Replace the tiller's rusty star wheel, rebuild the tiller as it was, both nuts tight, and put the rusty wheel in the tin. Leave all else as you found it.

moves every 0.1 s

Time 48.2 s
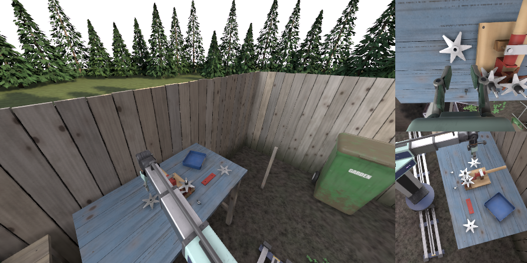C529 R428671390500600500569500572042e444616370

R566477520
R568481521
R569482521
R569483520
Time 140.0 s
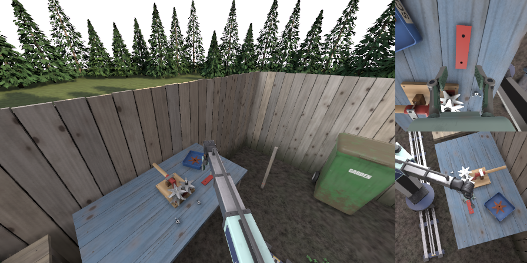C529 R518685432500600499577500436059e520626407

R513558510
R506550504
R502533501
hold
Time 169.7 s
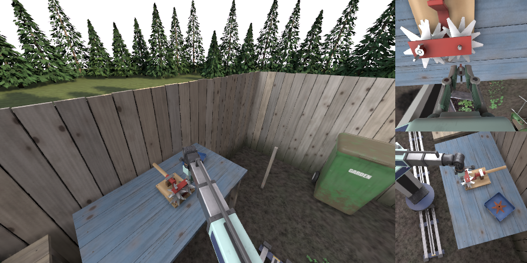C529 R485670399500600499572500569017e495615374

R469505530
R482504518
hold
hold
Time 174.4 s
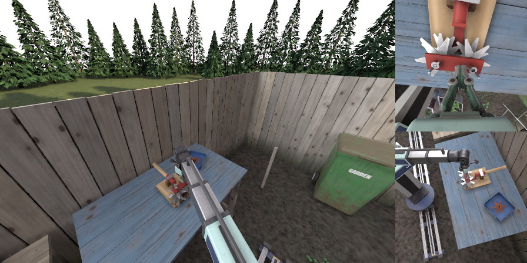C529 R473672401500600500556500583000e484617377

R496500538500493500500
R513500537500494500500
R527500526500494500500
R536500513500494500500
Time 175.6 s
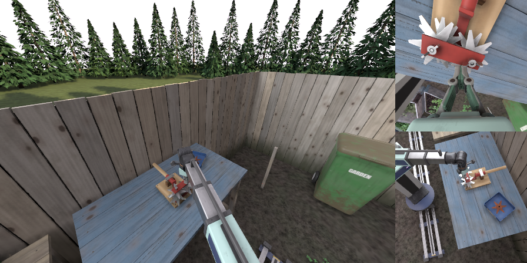C529 R478672398500600500537500593000e489618375

R469501522500494500500
R479500533500494500500
R497500538500494500500
R513500536500494500500
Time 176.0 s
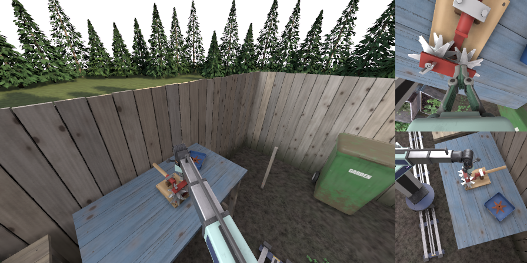C529 R473672407500600500531500595000e482617383

R527500526500494500500
R536500512500493500500
R535500493500493500500
R528500480500494500500
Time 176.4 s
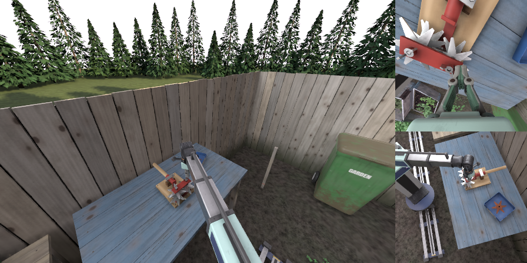C529 R482672410500600500524500597000e490617388

R518500479500496500500
hold
hold
hold
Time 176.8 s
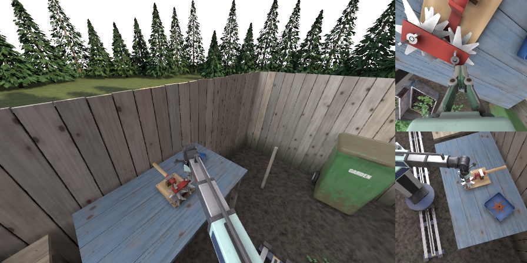C529 R485672406500600500522500598000e494618383

hold
hold
R499500487500498500500
R497500475500496500500
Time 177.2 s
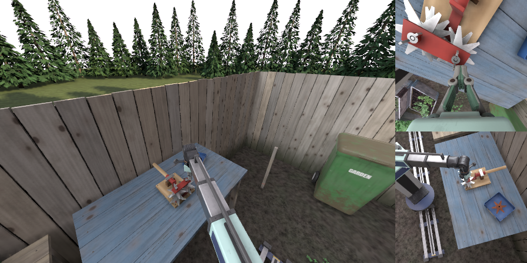C529 R485672405500600500521500598000e494618382

R486500470500494500500
R474500474500494500500
R465501490500494500500
R462501505499494500500
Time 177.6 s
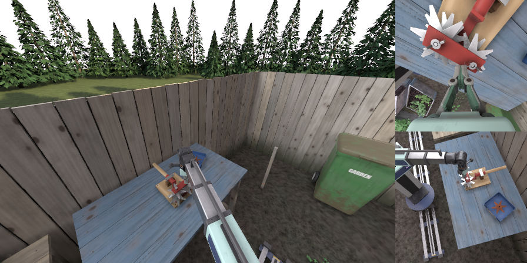C529 R478672398500600500515500599000e489618375

R469501521499493500500
R480501533500493500500
R497501538500493500500
R513500536500494501500
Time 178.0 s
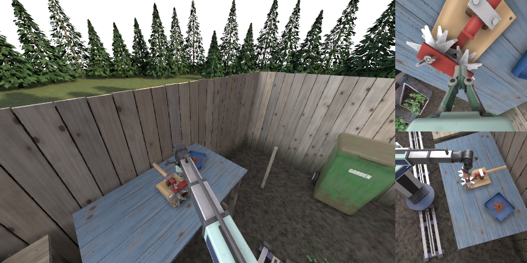C529 R473673407500600500508500600000e482618383

R527500526500494501500
R537500512500494500500
R538500494501494500500
R533500479501493500500
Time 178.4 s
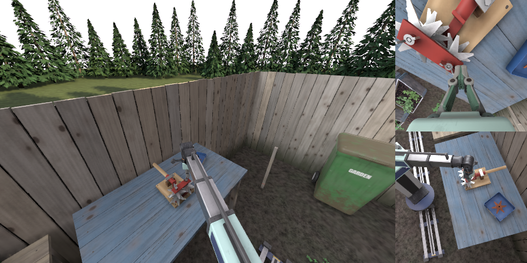C529 R483673411500600500501500600000e490618388

R519500467500493500500
R503500461500493500500
R486500465500494499500
R473500473500494500500
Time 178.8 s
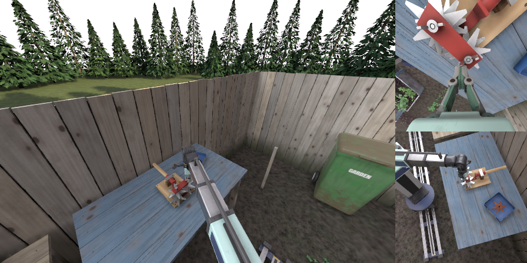C529 R484673400500600500494500600000e493618378

R466500491500494500500
R467501506499494500500
R475501511
R486499510
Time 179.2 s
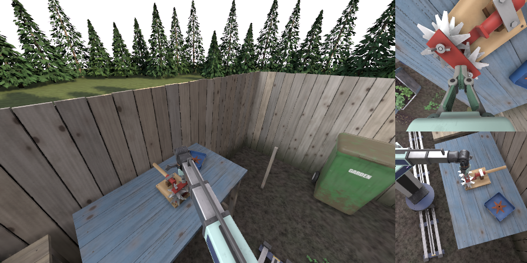C529 R475673400500600499489501599000e485618377

R494490505500499500500
R500481503500499500536
R509483508
R519491513
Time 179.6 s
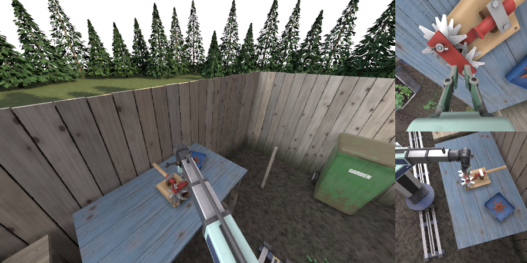C529 R475669402500600499488501599026e484615379

R518498513
R512501509
hold
hold
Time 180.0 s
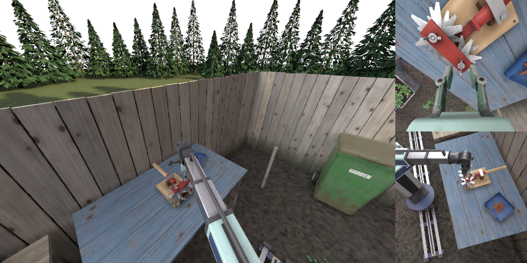C529 R479669405500600499488501599036e488614382

R501500500
hold
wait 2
R500512500501505500500
R500523500501509500500
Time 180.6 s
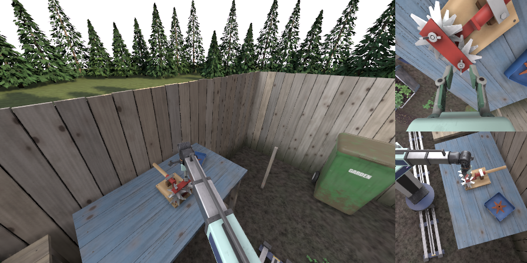C529 R479669405500600499488501599036e488615382

R500525500
R500518500500505500464
hold
hold
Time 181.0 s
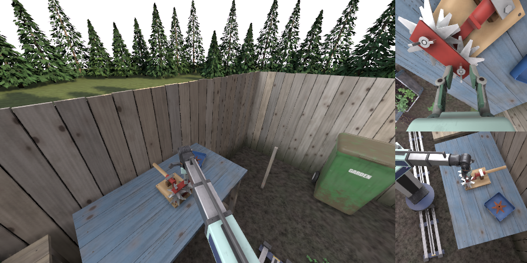C529 R479675405500600500495500600036e488620382

hold
hold
hold
hold
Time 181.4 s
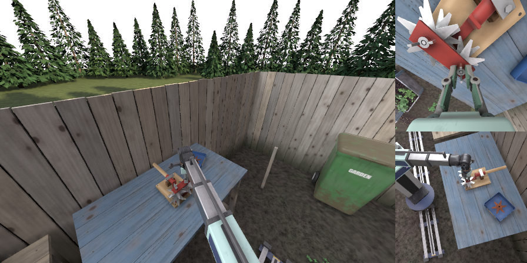C529 R479676405500600500496500600017e488620382

hold
R500501500500504500500
R500501500500521500500
R500501500500541500500
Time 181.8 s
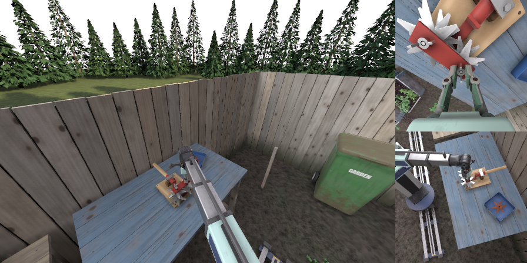C529 R479676405500600500501500600017e488620382

R500501500500557500500
R500501500500566500500
R500501500500569500500
R500501500500570500500
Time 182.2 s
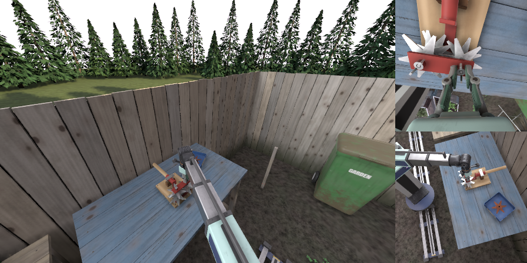C529 R479676405500600500560500580017e488620382

R500501500500570500500
R500501500500570500500
R500501500500571500500
R500500500500569500500
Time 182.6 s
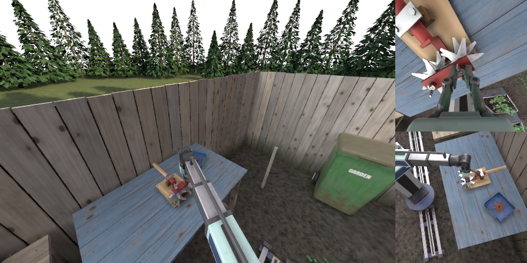C529 R479676405500600500598500519016e488620382

R500500500500561500500
R500500500500551500500
R500500500500535500500
hold
